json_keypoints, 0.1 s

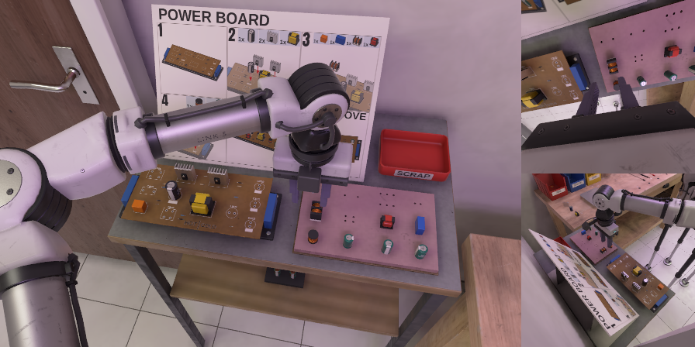R 729 50 92, 0 0 -100, 31 -95 0, 36. Camera 376 -95 675, 49 33 -80, 49 -87 -6
{"arm": {"points": [729.4, 49.5, 212.0, 720.2, 76.3, 92.0, 737.6, 23.2, 91.9]}}

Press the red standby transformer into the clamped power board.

{"arm": {"points": [750.3, 2.8, 209.4, 741.5, 29.3, 89.4, 758.8, -23.8, 89.4]}}
